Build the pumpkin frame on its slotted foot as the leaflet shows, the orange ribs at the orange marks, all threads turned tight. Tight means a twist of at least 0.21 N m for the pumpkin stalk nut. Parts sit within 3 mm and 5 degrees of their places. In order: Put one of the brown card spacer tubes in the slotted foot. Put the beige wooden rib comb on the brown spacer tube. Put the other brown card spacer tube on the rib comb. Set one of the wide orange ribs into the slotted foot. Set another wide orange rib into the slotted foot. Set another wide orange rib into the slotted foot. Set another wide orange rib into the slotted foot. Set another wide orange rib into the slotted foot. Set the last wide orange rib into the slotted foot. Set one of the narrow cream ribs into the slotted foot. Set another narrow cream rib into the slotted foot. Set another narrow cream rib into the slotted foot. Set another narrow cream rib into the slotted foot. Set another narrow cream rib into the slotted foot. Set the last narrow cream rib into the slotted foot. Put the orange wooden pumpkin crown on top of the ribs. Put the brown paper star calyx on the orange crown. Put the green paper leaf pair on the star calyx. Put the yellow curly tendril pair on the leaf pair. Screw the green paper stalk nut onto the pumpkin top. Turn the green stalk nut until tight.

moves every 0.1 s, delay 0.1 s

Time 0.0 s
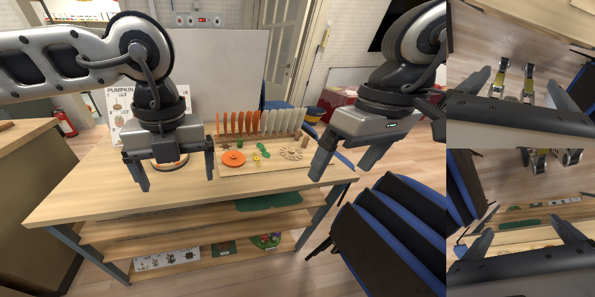C535 R557553304500600500403500477110e618508268 L477556301500600500597500524110e409511280 E486536

hold
R500497500 L500497500
R500491500e500491500 L500491500e500491500
R500482500e500482500 L500482500e500482500
R500477500e500477500 L500477500e500477500
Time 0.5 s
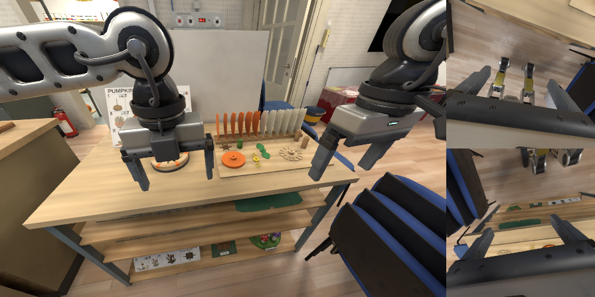C535 R557552304500600500403500477110e618507268 L477556302500600500597500524110e409511280 E486536

R500475500e499476500 L500475500e500477500
R500475500e499477500 L500475500e500477500
R500478500e500479500 L500479500e500479500
R500485500e501482501 L500485500e500482500
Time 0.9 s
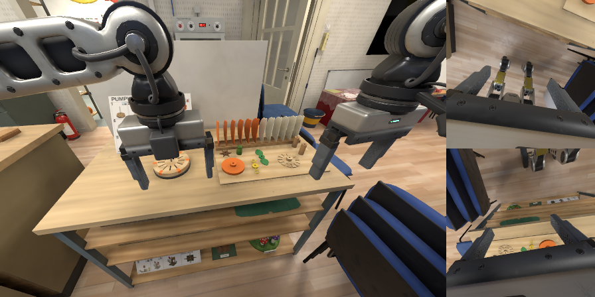C535 R557551304500600500403500477110e618508268 L477555302500600500597500524110e409512280 E486536

R500494500e501490501 L500493500e499489500
R500499500
hold
hold
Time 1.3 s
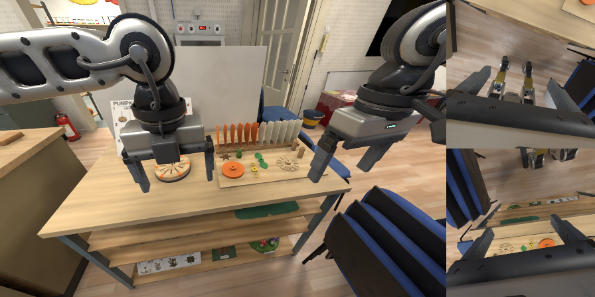C535 R557553304500600500403500477110e618508268 L477557301500600500597500524110e409511280 E486536

hold
hold
B505500493
B514500480
B526499464
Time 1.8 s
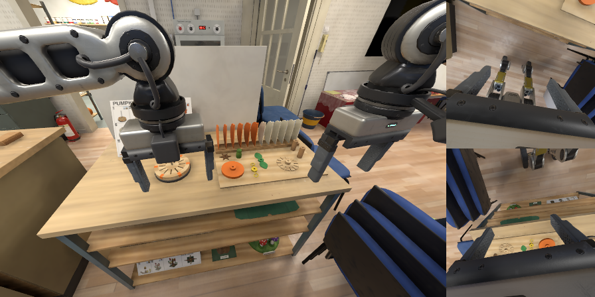C535 R557553304500600500403500477110e618508269 L477556302500600500597500524110e409511281 E486536

R501501502 B535498450
L501501502 B542498440
B547498433
B550497430
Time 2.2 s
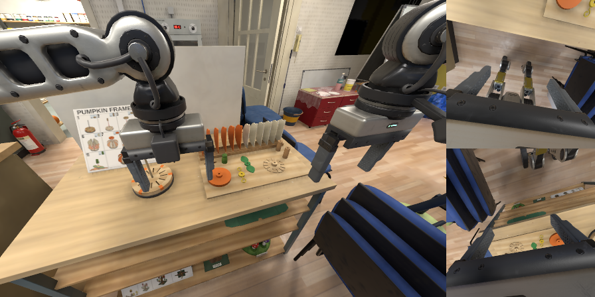C535 R557553304500600500403500477110e619508268 L477556302500600500597500524110e409511280 E486536

R500500500 B549496431
L501500500 B546497435
B540498442
B532499453
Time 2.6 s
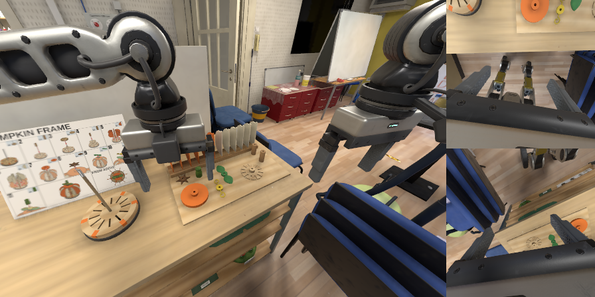C535 R557553304500600500403500477110e619508268 L477556302500600500597500524110e409511280 E486536

B523499467
B512499483
R499500500 L499499499 B503500497
L499499498 B499500509
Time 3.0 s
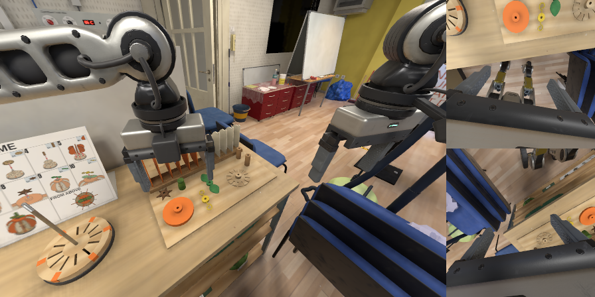C535 R557553304500600500403500477110e619508267 L477556301500600500597500524110e409511280 E486536

R499499499 B499500519
B500500529
R500500501 B501500538
L499500500 B501500546
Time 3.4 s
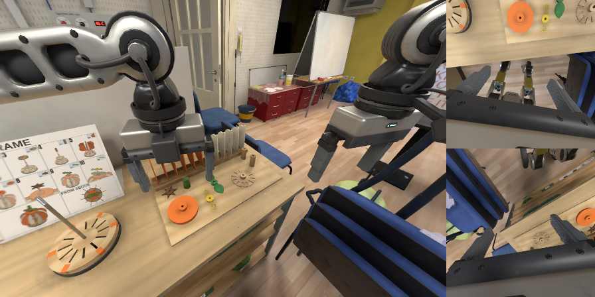C535 R556553304500600500403500477110e618508268 L477556301500600500597500524110e409511280 E486536

B500500553
R499500500 L499500500 B500500560
R499500500 B500500567
B500500572
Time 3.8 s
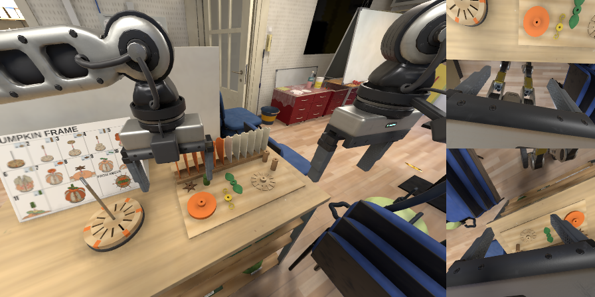C535 R556553304500600500403500477110e618507268 L477556301500600500597500524110e409511280 E486536

B500500576
B500500578
B500500580
B500500580
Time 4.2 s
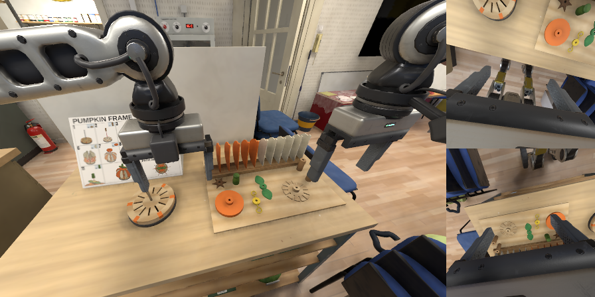C535 R556553304500600500403500477110e618507268 L477556301500600500597500524110e409511280 E486536

B500500579
B500500577
B500500574
B500500569
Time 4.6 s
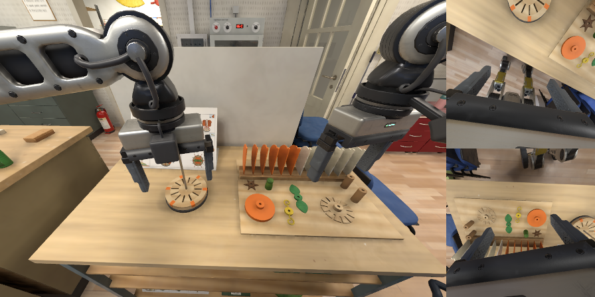C535 R556553304500600500403500477110e618507268 L477556301500600500597500524110e409511280 E486536

B500500563
B500500556
B500500549
B500500541
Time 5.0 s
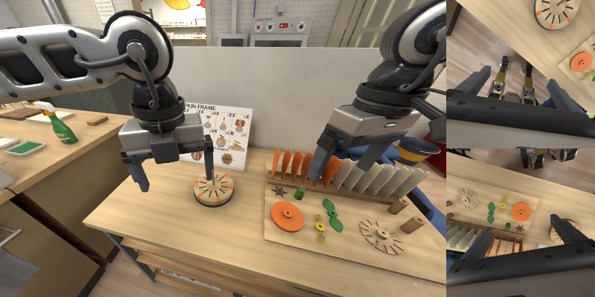C535 R556553304500600500403500477110e618507268 L477556301500600500597500524110e409511280 E486536

B500500532
R501500500 L501500500 B500500522
B500500513
R501500499
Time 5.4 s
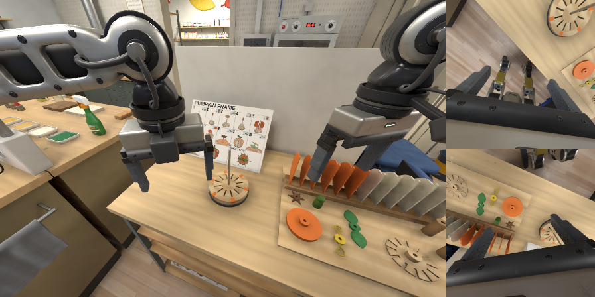C535 R556553304500600500403500477110e618507268 L477556301500600500597500524110e409511280 E486536

hold
hold
hold
hold
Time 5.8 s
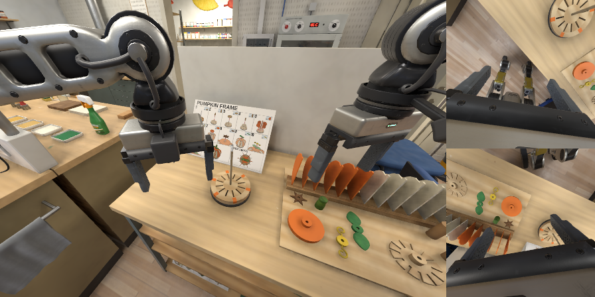C535 R557553304500600500403500477110e618508268 L477556301500600500597500524110e409511280 E486536

E495501
E474507
E442516
E412524
E395529
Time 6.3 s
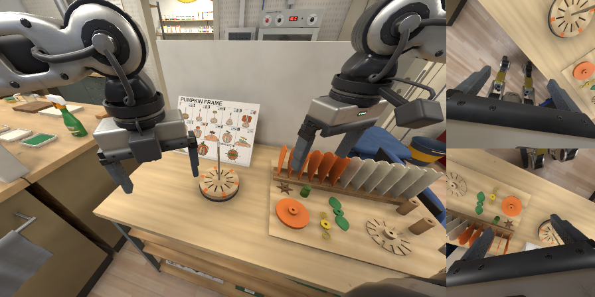C538 R545552312500600500407500463110e612507285 L467556298500600500593500537110e403510267 E478538

E398528
E420522
hold
hold
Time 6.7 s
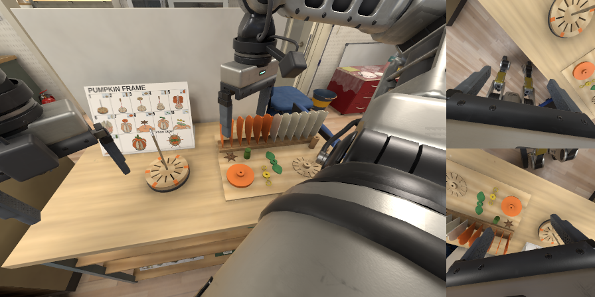C544 R509550325500600500429500429110e580505327 L442553281500600500570500571110e396508227 E455544

hold
hold
hold
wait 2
R501501501501500499500 L496500492
